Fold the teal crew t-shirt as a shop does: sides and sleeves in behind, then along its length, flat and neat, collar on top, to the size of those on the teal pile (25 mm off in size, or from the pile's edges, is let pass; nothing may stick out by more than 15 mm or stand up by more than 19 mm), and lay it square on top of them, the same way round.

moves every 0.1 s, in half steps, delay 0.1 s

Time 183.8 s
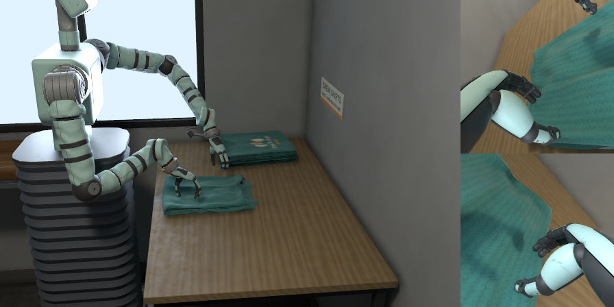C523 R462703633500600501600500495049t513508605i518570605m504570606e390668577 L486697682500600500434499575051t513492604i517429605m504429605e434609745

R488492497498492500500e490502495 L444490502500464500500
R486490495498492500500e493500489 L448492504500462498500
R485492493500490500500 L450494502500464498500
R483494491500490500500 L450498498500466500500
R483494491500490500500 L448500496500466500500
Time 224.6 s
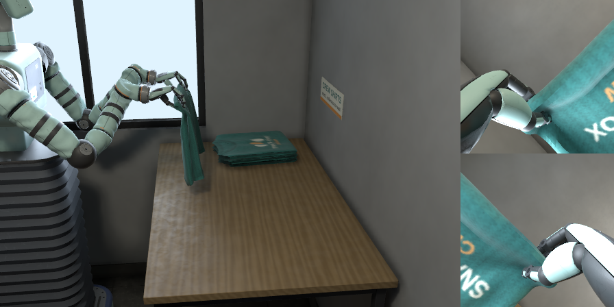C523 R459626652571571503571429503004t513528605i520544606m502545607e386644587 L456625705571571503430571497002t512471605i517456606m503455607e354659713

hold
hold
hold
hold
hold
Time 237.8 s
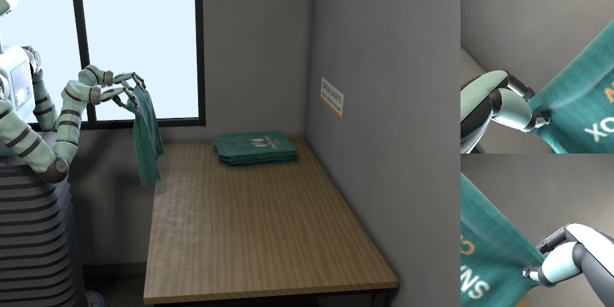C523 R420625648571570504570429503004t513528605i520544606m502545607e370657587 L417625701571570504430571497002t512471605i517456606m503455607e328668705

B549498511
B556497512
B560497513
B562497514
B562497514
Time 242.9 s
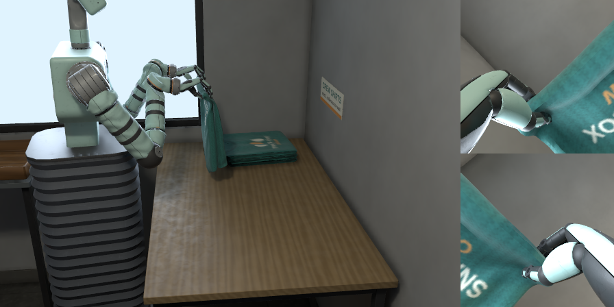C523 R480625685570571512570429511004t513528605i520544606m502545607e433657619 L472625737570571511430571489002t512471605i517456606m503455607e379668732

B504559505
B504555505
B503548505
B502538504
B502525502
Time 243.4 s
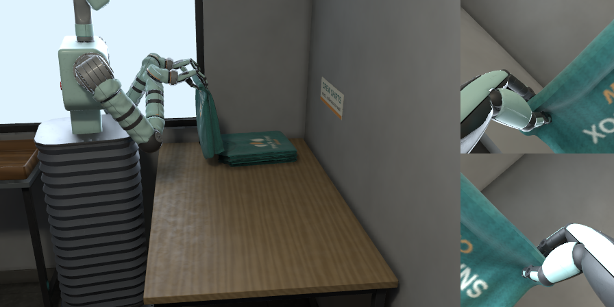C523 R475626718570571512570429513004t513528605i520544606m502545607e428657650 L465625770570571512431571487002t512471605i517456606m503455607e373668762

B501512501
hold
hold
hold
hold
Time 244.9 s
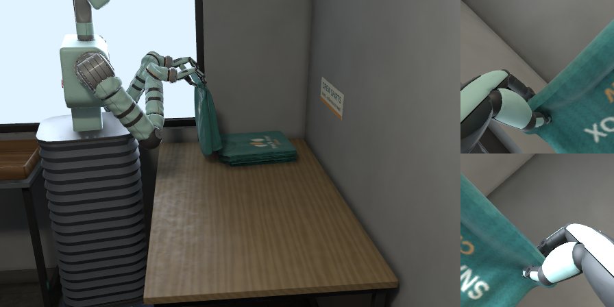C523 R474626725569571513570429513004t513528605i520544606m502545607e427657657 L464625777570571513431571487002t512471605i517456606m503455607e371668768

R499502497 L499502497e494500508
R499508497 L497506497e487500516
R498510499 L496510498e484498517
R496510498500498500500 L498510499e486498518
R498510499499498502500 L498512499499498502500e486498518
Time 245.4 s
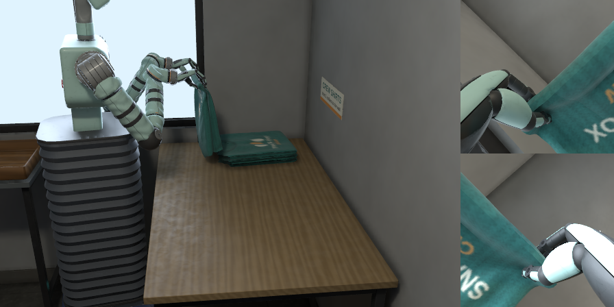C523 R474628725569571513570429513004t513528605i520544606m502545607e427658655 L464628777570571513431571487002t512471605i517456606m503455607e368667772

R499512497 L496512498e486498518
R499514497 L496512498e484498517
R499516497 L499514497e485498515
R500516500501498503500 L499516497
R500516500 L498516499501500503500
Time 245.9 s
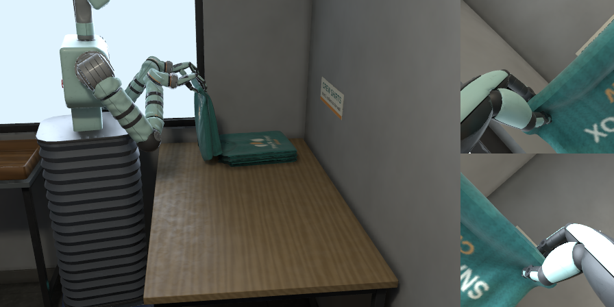C523 R474632725569571513570430514004t513528605i520544606m502545607e426658653 L464632777569571513430570486002t512471605i517456606m503455607e363667776

R501516498 L498518499
R503518499 L501520498
R504520500499500502500 L504520500499500502500
R505520498 L506518500
R509516499499500502500 L509516499499500502500
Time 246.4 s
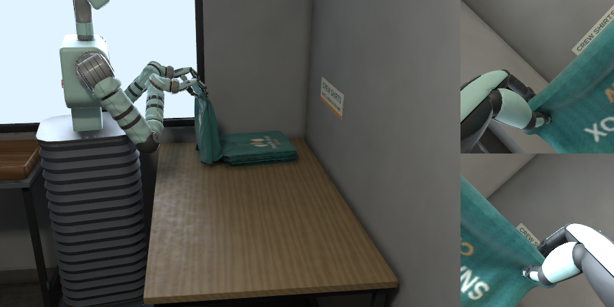C523 R475638725567573514571431514004t513528605i520544606m502545607e426659650 L465638777567573514429569486002t512471605i517456606m503455607e361667775

R511514500499500502500 L511514500
R514510502501500503500 L514510502499500502500
R519508501501500503500e514492497 L518508503
R523506503499500502500e519490497 L524506504499500502500
R526506505498500504500 L527506503501500503500
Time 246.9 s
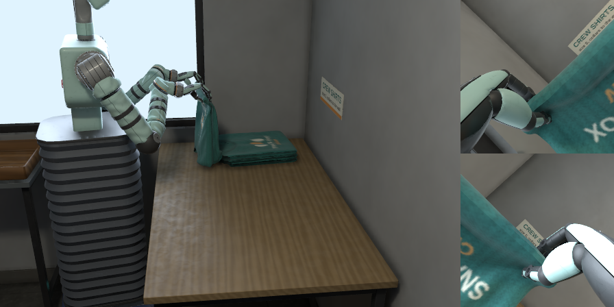C523 R480643726566574513573433514004t513528605i520544606m502545607e428658649 L469643778566574513427567486002t512471605i517456606m503455607e364667776

R526506505 L527504503501500503500
R527506503 L526504505499500502500
R527504503501498503500 L524504504499500502500
R524504504 L524506504
R524506504499500502500 L527504503499500502500
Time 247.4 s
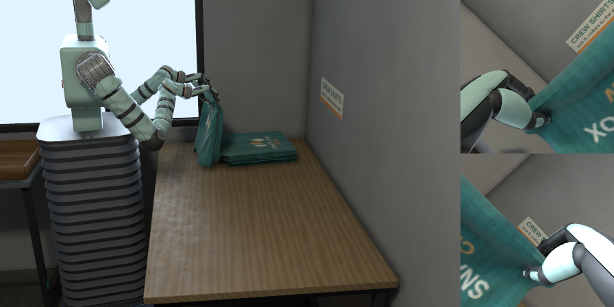C523 R488645728564576513575435515004t513528605i520544606m502545607e432656650 L477645780564576513426565486002t512471605i517456606m503455607e370666777

R527504503 L527504503
R527504503499500502500e520486500 L526504505501500503500
R527504503e520484500 L526504505501500503500
R526504505501500503500e516486503 L527502503499500502500
R526504505501500503500 L527504503499500502500
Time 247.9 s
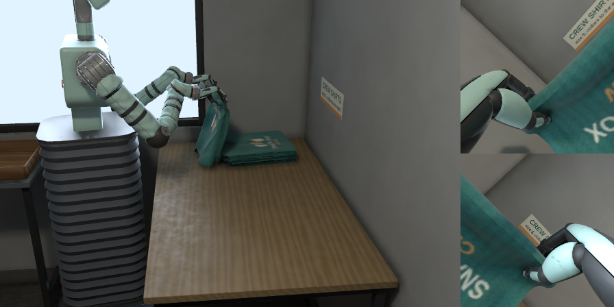C523 R496648729562577512576436515004t513528605i520544606m502545607e436652651 L485647781562577513424564485002t512471605i517456606m503455607e377664778

R526504505499500502500 L526504505499500502500
R526504505 L524504504
R525504502501500503500 L524504504499500502500
R525506502 L524506504
R524506504 L524506504
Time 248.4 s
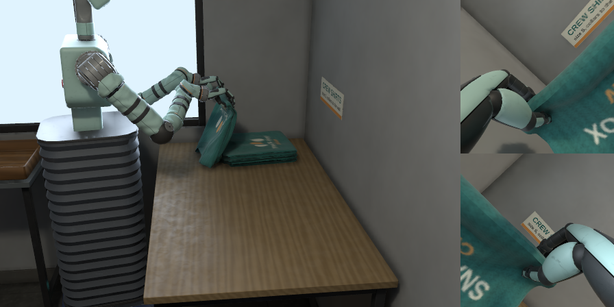C523 R503650731561578512577438515004t513528605i520544606m502545607e439650652 L492650783561578512423562485002t512471605i517456606m503455607e382662779

R523506503499498502500 L524506504501500503500
R523506503 L523504503
R523508503 L521506502
R521508502e516484504 L521508502
R521508502499500502500 L521508502499500502500
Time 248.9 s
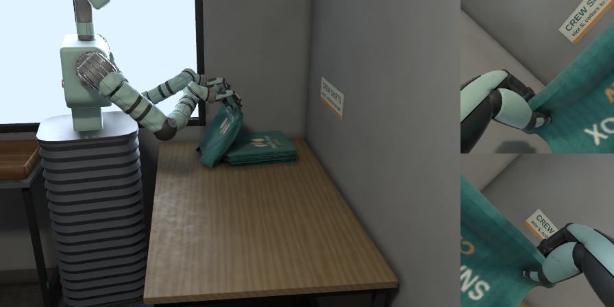C523 R511653732560579512578439516004t513528605i520544606m502545607e443646653 L500653784560579512422561485002t512471605i517456606m503455607e388660779

R521506502 L521506502
R521506502501500503500 L521508502
R519508501 L521508502499500502500
R518508503 L518506503
R516508503 L516506503
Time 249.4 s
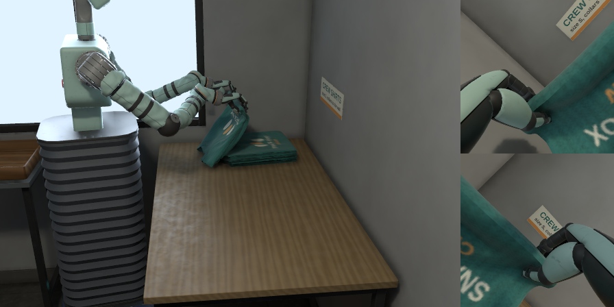C523 R517656734558580512579441516004t513528605i520544606m502545607e445643655 L507656785558581511421559485002t512471605i517456606m503455607e393657780

R515508500499500502500 L516506503
R514506502 L514508502
R514506502 L514508502499500502500
R514506502 L514506502
R513506501 L513504501
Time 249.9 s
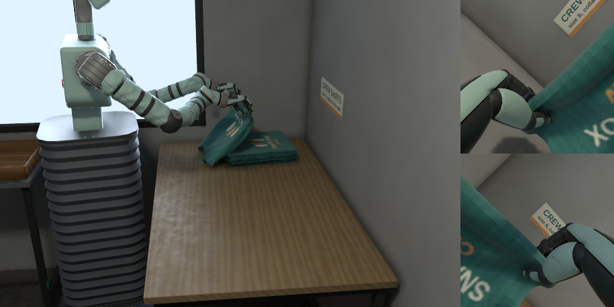C523 R521659735557581512579441516004t513528605i520544606m502545607e446641657 L511659786558581511421559484002t512471605i517456606m503455607e396656780

R513506501499500502500 L511504500
R511504500 L511504500502500501500
R511504500 L511504500
R509504499 L511504500
R508504501 L508504501499498502500
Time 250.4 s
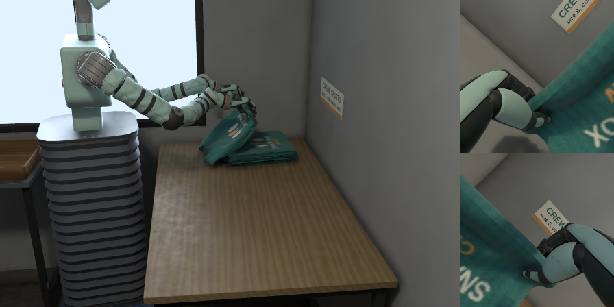C523 R526662735557582511580442516004t513528605i520544606m502545607e448639660 L515662787557581512420558485002t512471605i517456606m503455607e400653780

R506502500502500501500 L506502500
R503500499 L503500499500500500500
hold
hold
hold
hold
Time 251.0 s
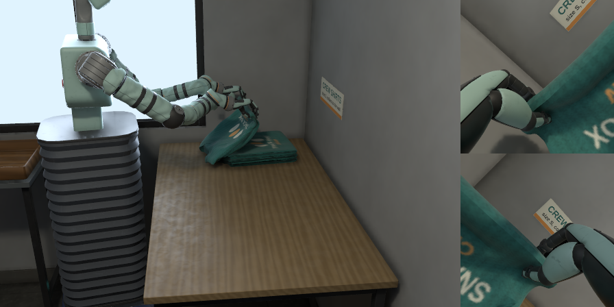C523 R527663736556582512580442516004t513528605i520544606m502545607e448638661 L517663788556582512420557484002t512471605i517456606m503455607e401653779

hold
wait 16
Le505502487
Le506506470
Le507506464
hold
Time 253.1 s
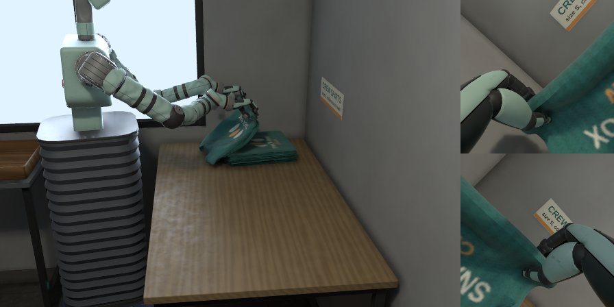C523 R527663736556582512580442516004t513528605i520544606m502545607e448638661 L517663788556582511420557484002t512471605i517456606m503455607e401654774

hold
hold
hold
hold
R499494497 L498494499
Re510502498 Le505510498
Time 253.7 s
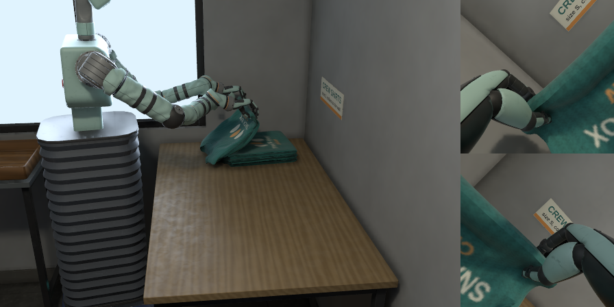C523 R527663736556582512580442516004t513528605i520544606m502545607e448638661 L517663788556582512420557484002t512471605i517456606m503455607e401654774

R496494498e512512497 Le507518499
Re510522498 L499496497e508524501
Re510524498 L499492497e510526502
Re512528498 Le512530503
Re513532499 Le514534502
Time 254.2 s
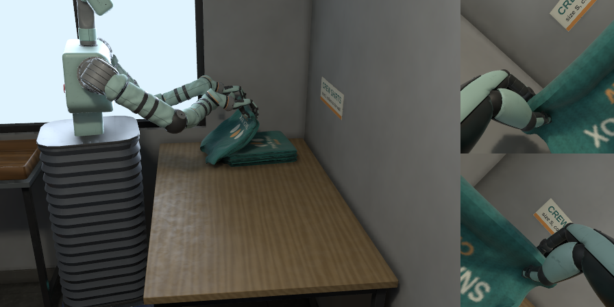C523 R527663736556582512580443516004t513528605i520544606m502545607e450642659 L517663787556582512420557484002t512471605i517456606m503455607e402659774

Re513536499 Le516536503
R499494497e514538502 Le518538503
Re514538502 Le518538503
Re516536504 Le521536502
Re516536504 Le521536502
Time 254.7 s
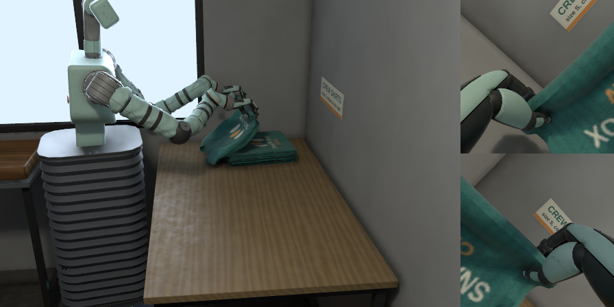C523 R527663736556582512580443516004t513528605i520544606m502545607e454655659 L517663787556582512420557484002t512471605i517456606m503455607e407672774

Re515536506 Le523534503
R498496499e514534508 L498496499e521532502
Re512530507 Le519528501
Re512524507 Le517524501
R496498498e511518505 Le514518502
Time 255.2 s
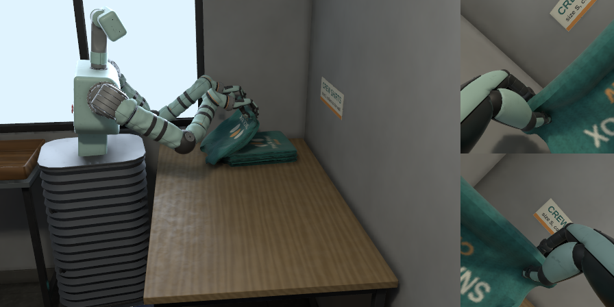C523 R527663736556582512580443516004t513528605i520544606m502545607e458664660 L517662788556582512420557484002t512471605i517456606m503455607e412681775

Re507514503 L496498498
hold
hold
hold
L499500497
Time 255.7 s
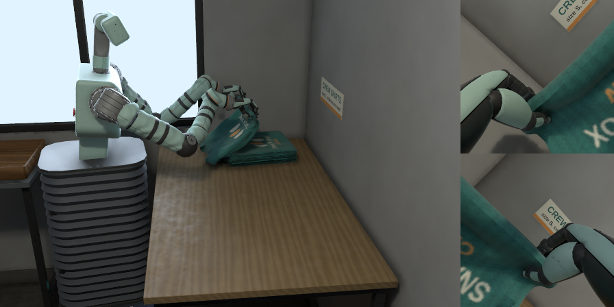C523 R527662736556582512580442516004t513528605i520544606m502545607e459666661 L516662788556582512420558484002t512471605i517456606m503455607e414682775

hold
hold
hold
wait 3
R503502499 L502500501
R506504500 L506504500e504498517
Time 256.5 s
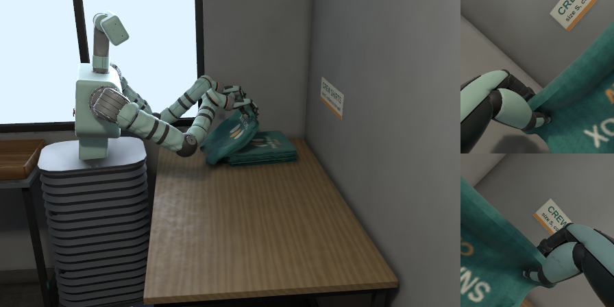C523 R527663736556582512580442516004t513528605i520544606m502545607e459666661 L517663788556582512420558484002t512471605i517456606m503455607e414682775

R510506502 L510506502e503496523
R512508503 L511508505e501494522
R513508501 L512508503e502490520
R513508501 L512508503e503490519
R514510502 L514510502
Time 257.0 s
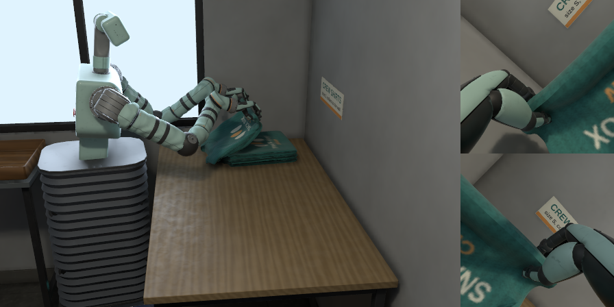C523 R531666737556582512580442516004t513528605i520544606m502545607e460665661 L521666789556582512420558484002t512471605i517456606m503455607e414681780

R516512503 L516512504
R516514503497500501500 L516514503
R518514503 L518514503498500499500
R518512503 L518514503
R518514503 L518514503
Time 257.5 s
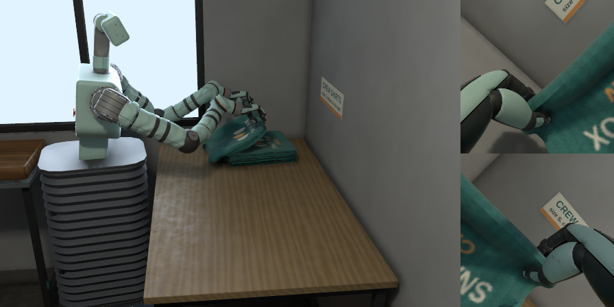C523 R537671738556582510581443516004t513528605i520544606m502545607e461663663 L526671790556582511420557484002t512471605i517456606m503455607e416679781

R519514501 L519514501
R519514501 L519514501500502500500
R518514503 L518514503
R518514503 L518514503499500502500
R519512501 L518512503
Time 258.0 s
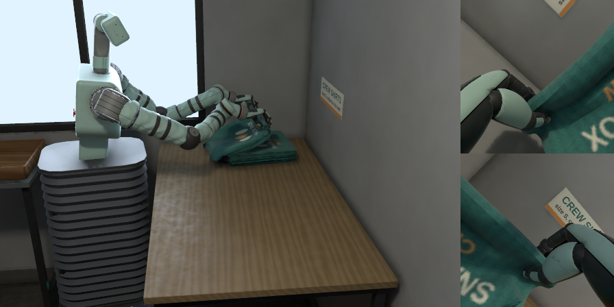C523 R542676739556582510581443516004t513528605i520544606m502545607e461660666 L532676791556582510419557484002t512471605i517456606m503455607e419676782

R517512501501500503500 L516510503
R514510502 L514510502
R513508501 L513510501
R511508500 L513508501
R509508499 L511508500
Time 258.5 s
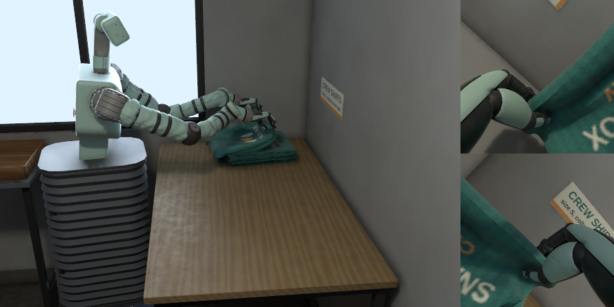C523 R547680740555583511581444516004t513528605i520544606m502545607e462657669 L537679792555583510419556484002t512471605i517456606m503455607e422673781

R509506499 L508506501
R507504499 L506502500
R503500499 L503500499
hold
hold
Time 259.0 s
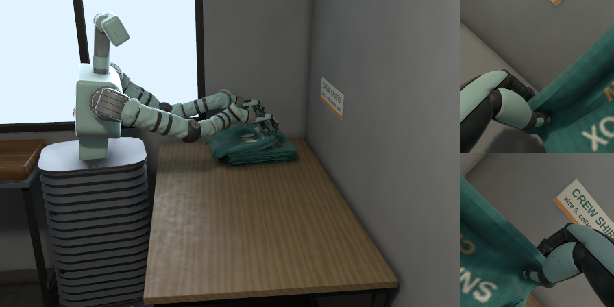C523 R549681741555583511581444516004t513528605i520544606m502545607e462656671 L539681792555583510419556484002t512471605i517456606m503455607e423672781

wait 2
E500489
E500467
E500446
E500442
E500458
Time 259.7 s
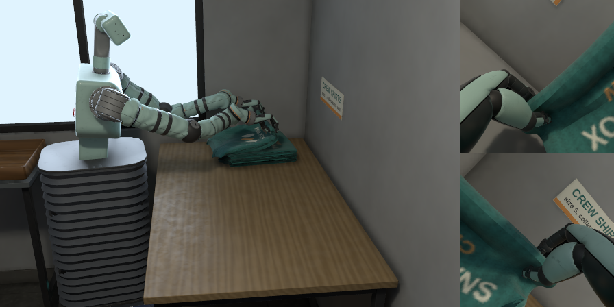C523 R549681741555583511581444516004t513528605i520544606m502545607e462656671 L539681792555583510419556484002t512471605i517456606m503455607e423672781

hold
hold
hold
hold
hold
hold
